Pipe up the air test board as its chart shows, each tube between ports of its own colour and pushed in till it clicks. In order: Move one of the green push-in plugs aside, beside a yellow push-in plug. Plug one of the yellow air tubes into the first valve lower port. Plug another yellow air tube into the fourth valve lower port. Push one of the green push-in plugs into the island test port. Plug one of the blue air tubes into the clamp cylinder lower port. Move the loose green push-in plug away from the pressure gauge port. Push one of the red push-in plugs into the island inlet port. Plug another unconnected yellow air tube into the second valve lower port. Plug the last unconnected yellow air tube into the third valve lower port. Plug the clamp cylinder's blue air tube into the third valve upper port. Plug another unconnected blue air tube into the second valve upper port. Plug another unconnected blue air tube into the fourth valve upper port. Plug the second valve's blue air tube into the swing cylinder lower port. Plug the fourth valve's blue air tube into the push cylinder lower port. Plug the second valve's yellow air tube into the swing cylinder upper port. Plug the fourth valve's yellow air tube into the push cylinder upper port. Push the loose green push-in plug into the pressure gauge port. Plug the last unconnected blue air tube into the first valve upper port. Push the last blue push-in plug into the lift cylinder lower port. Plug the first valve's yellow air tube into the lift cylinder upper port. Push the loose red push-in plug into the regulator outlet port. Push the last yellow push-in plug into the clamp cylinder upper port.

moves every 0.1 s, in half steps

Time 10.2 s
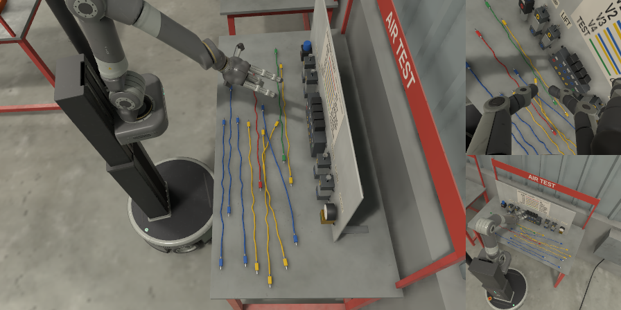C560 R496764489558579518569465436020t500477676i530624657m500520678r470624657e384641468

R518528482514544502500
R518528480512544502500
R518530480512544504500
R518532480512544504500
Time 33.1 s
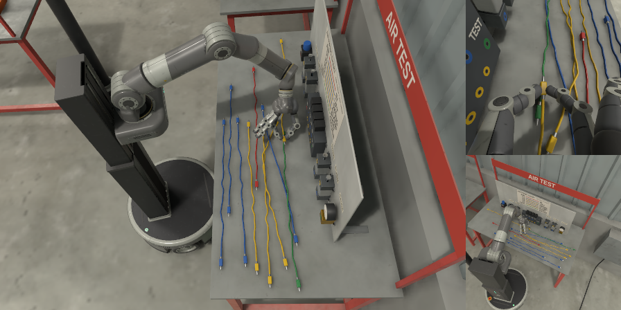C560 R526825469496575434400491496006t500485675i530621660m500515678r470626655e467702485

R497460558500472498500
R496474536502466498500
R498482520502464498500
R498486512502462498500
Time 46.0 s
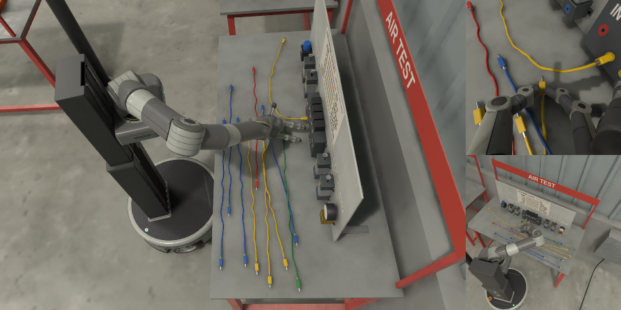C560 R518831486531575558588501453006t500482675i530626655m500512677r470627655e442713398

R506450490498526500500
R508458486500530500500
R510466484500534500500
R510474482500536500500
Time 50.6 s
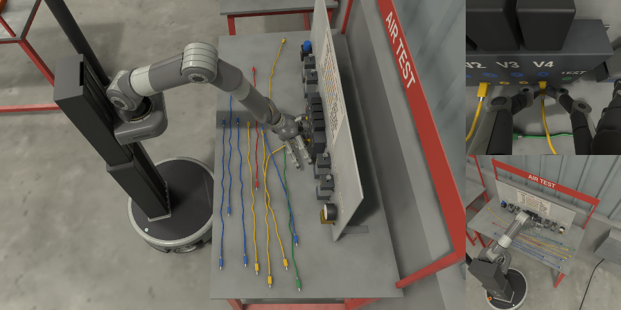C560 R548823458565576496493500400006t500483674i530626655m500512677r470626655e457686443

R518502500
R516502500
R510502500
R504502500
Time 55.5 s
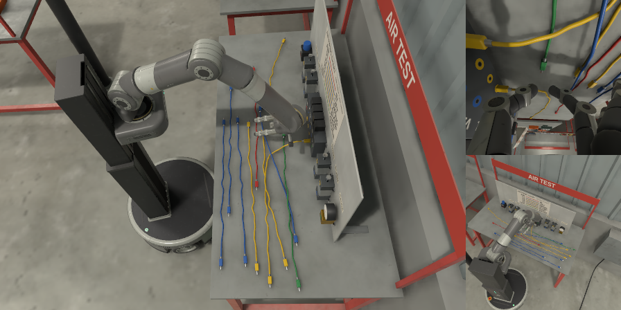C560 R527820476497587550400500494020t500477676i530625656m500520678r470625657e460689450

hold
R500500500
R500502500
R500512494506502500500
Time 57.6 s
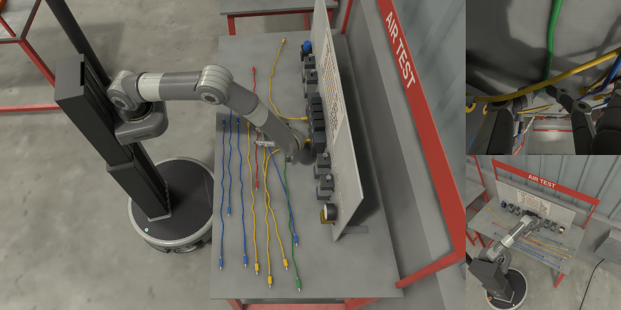C560 R527834472500578563400500500010t500481677i530626655m500515679r470625657e465705438

Rt500514494i500495505m500479490r500498502
Rt500526488i500493506m500463479r500494505
Rt500533483i500493506m500454470r500492507
Ri500492507r500492506
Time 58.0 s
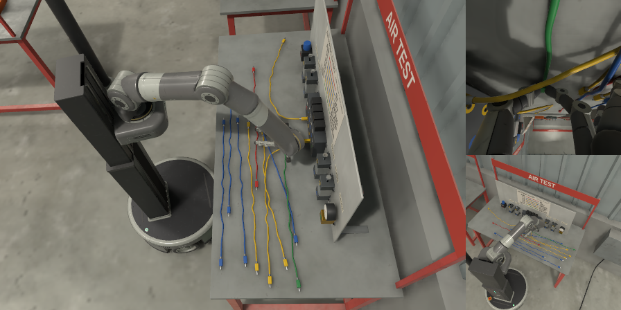C560 R527834472499578563400499500007t500483676i530625657m500513678r470620661e465705438

Rr500492506
Rr500492506
Rr500492505
Ri500502498r500508493
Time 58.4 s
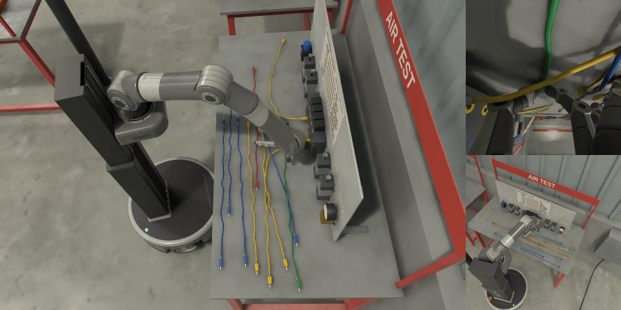C560 R527834472499578563400499500006t500483676i530624657m500513678r470610669e465705438

Rr500513490
Rr500516487
hold
hold
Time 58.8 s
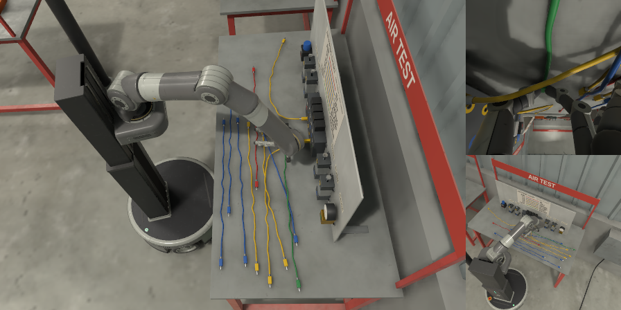C560 R527834472499578563400499500006t500483676i530627655m500513678r470623659e465705438

Rr500505496
hold
hold
hold
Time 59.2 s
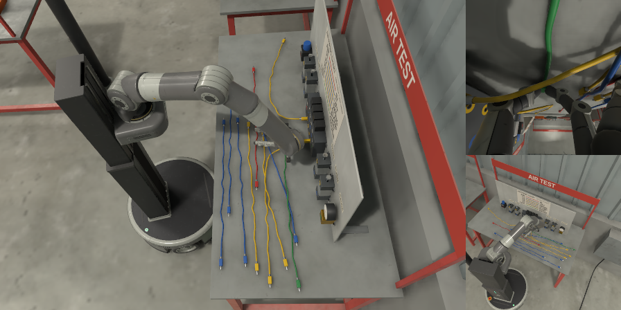C560 R527834472499578563400499500006t500483676i530627655m500513678r470627654e465705438

hold
R498488500
R498470502500504498500
R500458502500514498500
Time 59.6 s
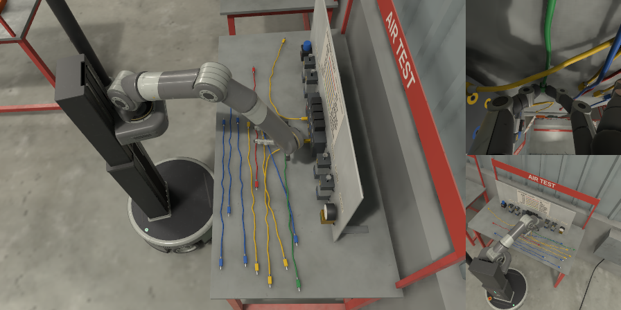C560 R527830472502578563400500503006t500483676i530627655m500513678r470628654e463702438

R498458502500522500500e476452492
R498466504500528500500
R498474504502532500500
R498478506502534500500
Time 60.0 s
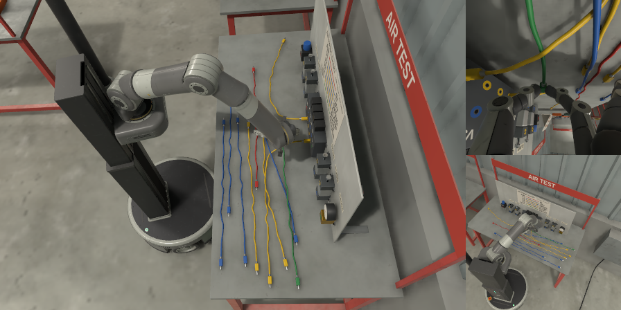C560 R527823473516578561403500526006t500483676i530627655m500513678r470628654e458691437

R498480504500534500500
R500482504500534500500
R500482504500534500500
R500484500498534500500
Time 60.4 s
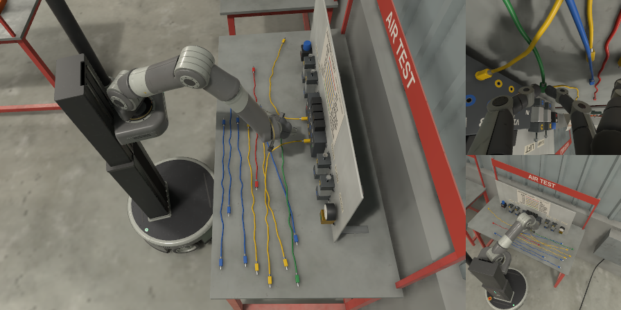C560 R527819473532578555414500550006t500483676i530627655m500513678r470628654e453683437

R502484500498534500500
R504486500500536500500
R506488498500534498500
R504488496500532498500
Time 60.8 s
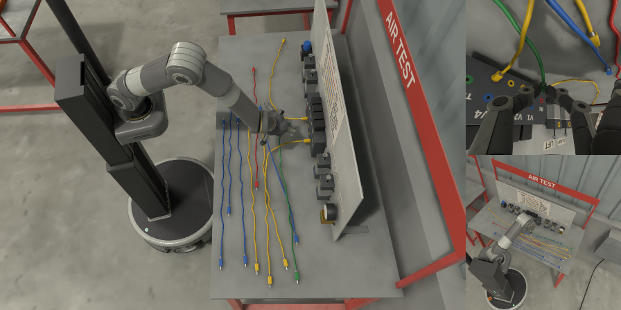C560 R528816473544578545428500569006t500483676i530627655m500513678r470628654e448678436

R502488498500532500500
R504490498500532502500e494478538
R506488498500534500500
R512486484498534500500
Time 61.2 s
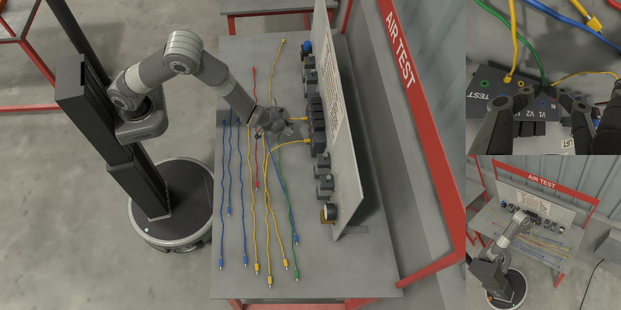C560 R529814472554578532450500587006t500483676i530627655m500513678r470628654e446673442

R518482462498530500500
R523480444500530500500
R523484434500534500500
R523486434498536500500
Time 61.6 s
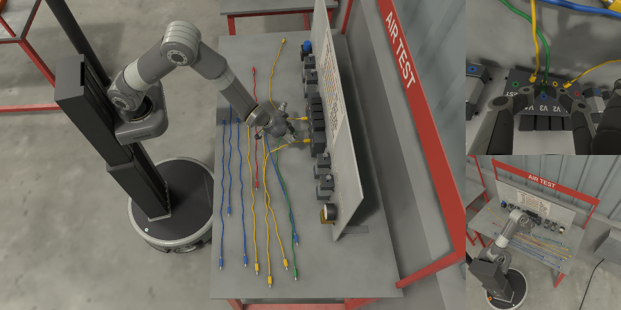C560 R534810458560578517473499596006t500483676i530627655m500513678r470628654e445670448

R521486436498534500500
R523504446498530500500
R525528458500522500500
R524540478498514500500
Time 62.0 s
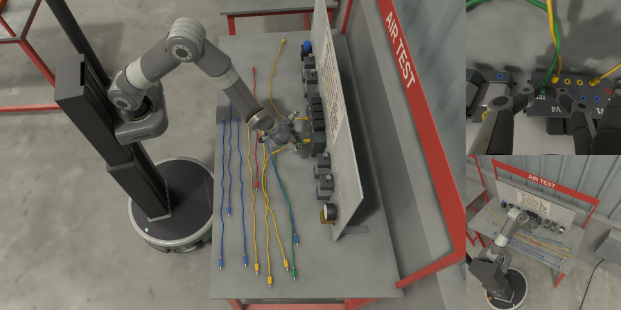C560 R539813447562578505493499600006t500483676i530627655m500513678r470628654e448672453

R518538490
R510524498498502498500
hold
hold
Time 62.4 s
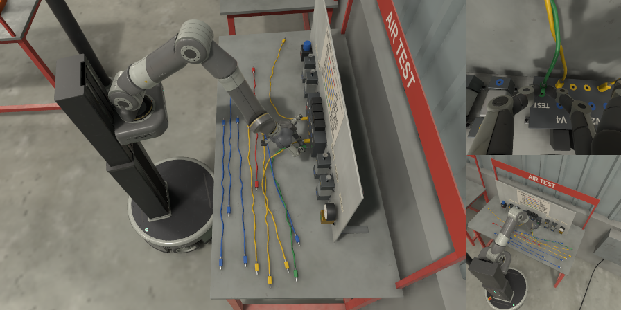C560 R541817447563578503495500600006t500483676i530627655m500513678r470628654e453677456

hold
hold
hold
hold
hold
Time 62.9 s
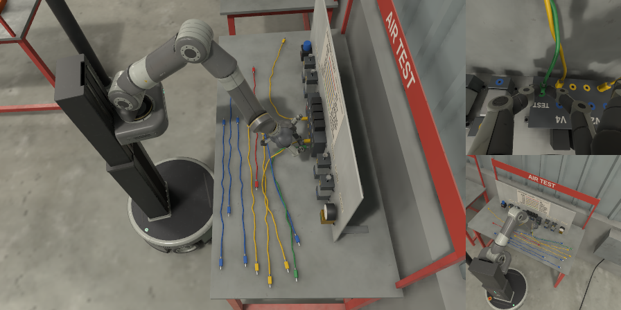C560 R541817447563578503495500600006t500483676i530627655m500513678r470628654e453677457

hold
hold
R506500500
R514500498
R514500498
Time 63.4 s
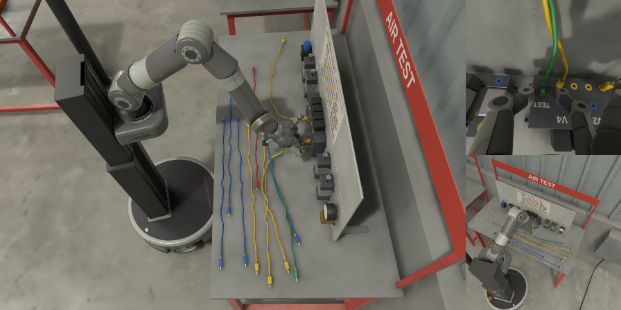C560 R543817447563578503495500600006t500483676i530627655m500513678r470628654e453677456

R512500500
R510500502
R510500500
R512500498
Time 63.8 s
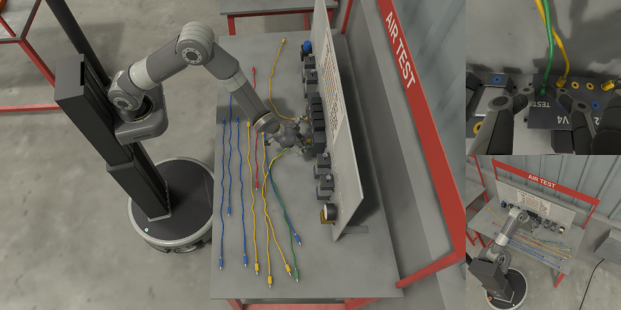C560 R545817447563578503495500600006t500483676i530627655m500513678r470628654e454678455

R514500498
hold
R506500498500500500500
hold
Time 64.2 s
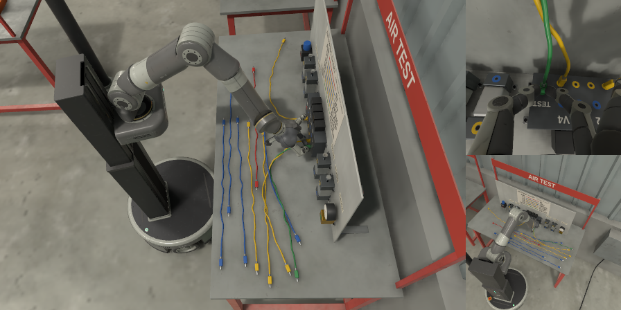C560 R546817447563578503495500600006t500483676i530627655m500513678r470628654e454678455

R506500498
hold
R510502498
R516502498
R520502500
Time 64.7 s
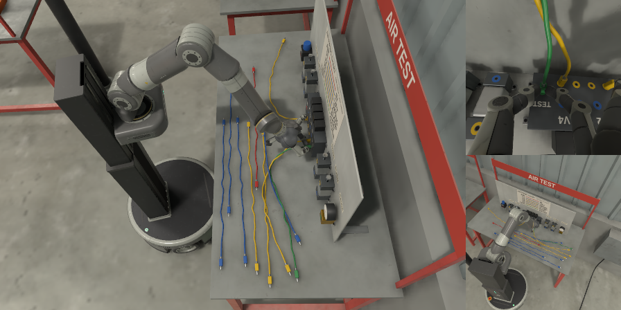C560 R547817447562578503495500600006t500483676i530627655m500513677r470628654e454679454

R524502500
R526502500
R522502498
R522502498
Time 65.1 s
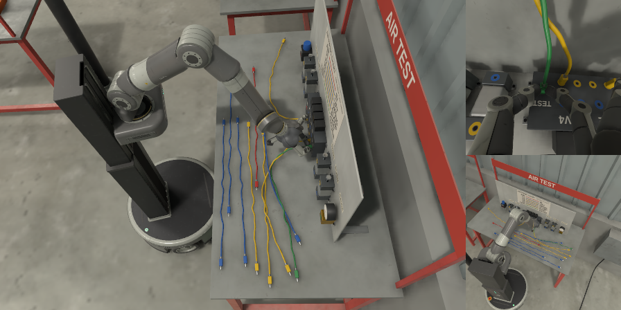C560 R548817447562578503495500600006t500483675i530627655m500513677r470628654e454679454

hold
R520500500
R518500500
R512500498
R506502498
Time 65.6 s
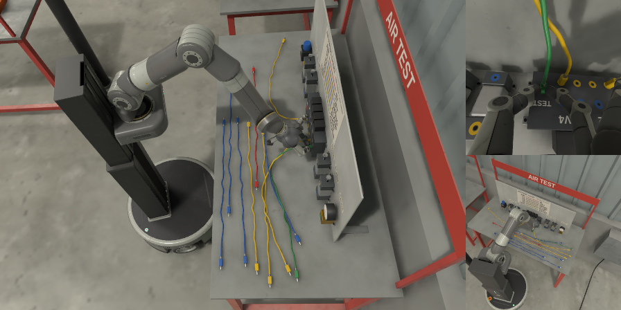C560 R548817447562578503495500600006t500483675i530627655m500513677r470628654e454679454

R502502498
R498502500
hold
hold
Rt500516493m500475488r500499501
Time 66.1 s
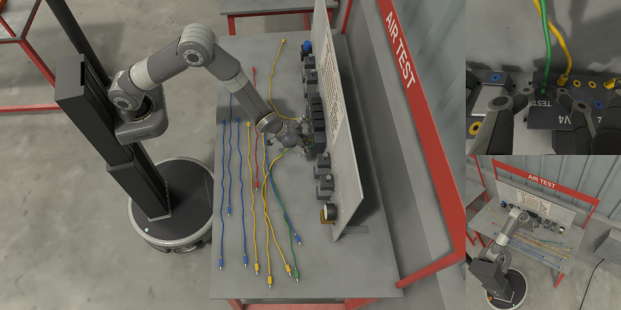C560 R547817447563578503495500600006t500483676i530627655m500513677r470628654e454679455

R502500498t500500499m500499500r500501500
Rt500499500m500501500
R504498498t500498500m500502500
R502498500t500497500m500502500
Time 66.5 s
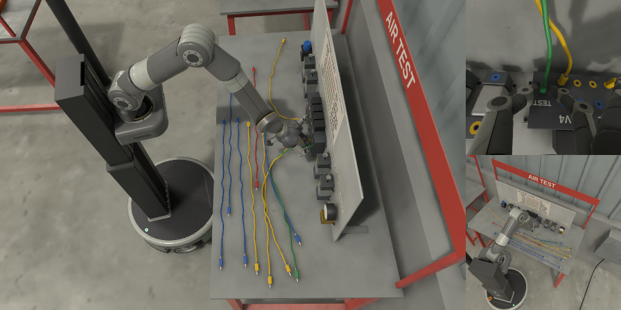C560 R548817447563578503495500600012t500481676i530627655m500516678r470628654e454679454

R498494500t500495500m500505500
R488482502t500496500i500499501m500505500r500499501
R478466506500500498500t500498500
R466450514i500498501r500498502
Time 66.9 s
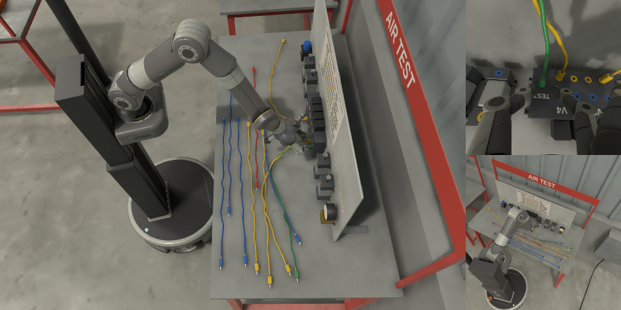C560 R544811448563577503495500600021t500477676i530626656m500521678r470626655e451675455

R456444519498496500500i500499501
R462454520492486502500
R474470520486476504500
R486482516482472506500i500499501
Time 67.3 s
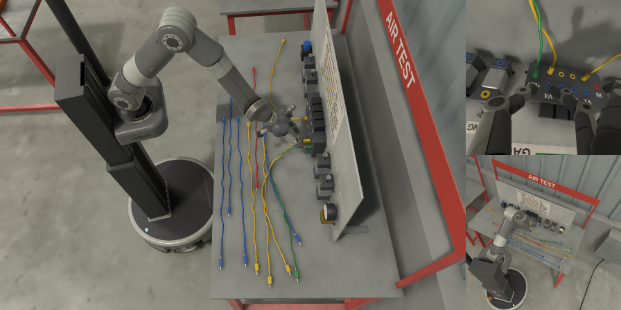C560 R537802452562579505482508598021t500477676i530625656m500521678r470625657e442666457

R490490510480472506500
R490492508478470506500
R492492510478470506500
R494492510478472506500
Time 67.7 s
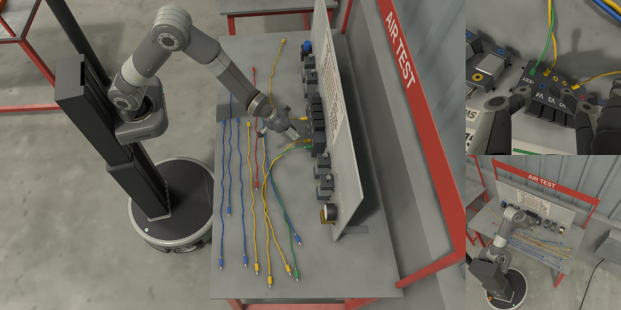C560 R535800454557582505460523589021t500477676i530625657m500521678r470625657e439663456

R492494510478472504500
R490494508478472504500
R490494510478472504500
R492494510478472504500
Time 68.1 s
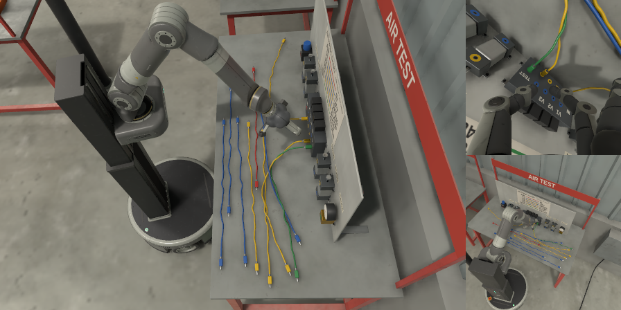C560 R533799456554584503441536572021t500477676i530625657m500521678r470625657e437662457

R492494512478472504500
R492494512478472502500
R492496512478472502500
R492496512476474502500
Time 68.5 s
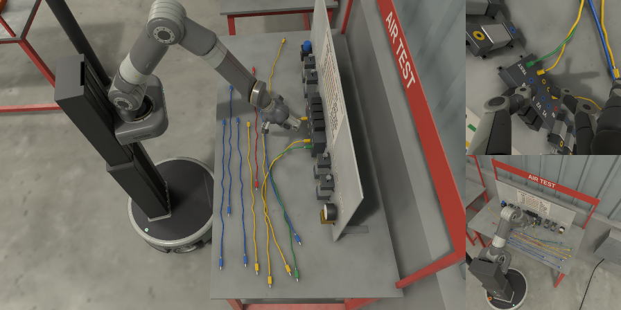C560 R531798458552585499426545550021t500477676i530625657m500521678r470625657e436660460

R492496512476474502500
R492496512476472502500
R492496510476472502500
R492498512478472500500
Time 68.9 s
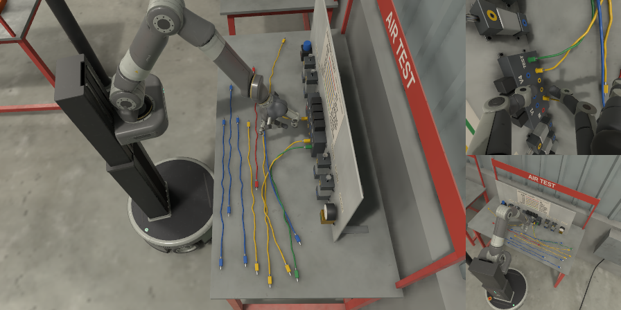C560 R529797461552585495418551524021t500477676i530625657m500521678r470625657e434659469

R492498512478472500500
R492498514476472500500
R492498510476472500500
R492498512478472498500
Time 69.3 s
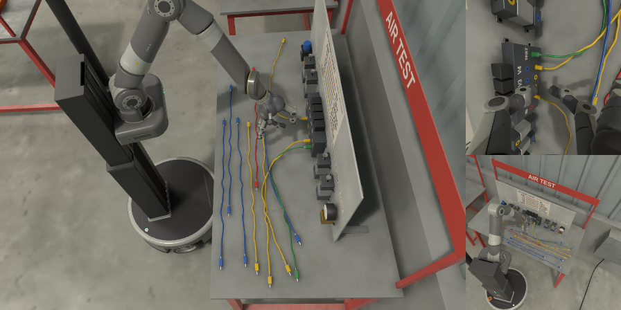C560 R527797463553584492415553495021t500477676i530625657m500521678r470625657e433660485

R492498514478472498500
R492498514478472498500
R492498510478472498500
R492498510478470498500
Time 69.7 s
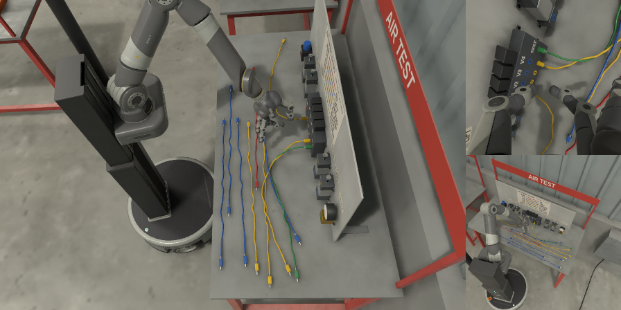C560 R525796466557582491421551467021t500477676i530625657m500521678r470625657e430664501

R492500514480470498500
R492502514480470498500
R492502512482472496500
R494500506488484498500
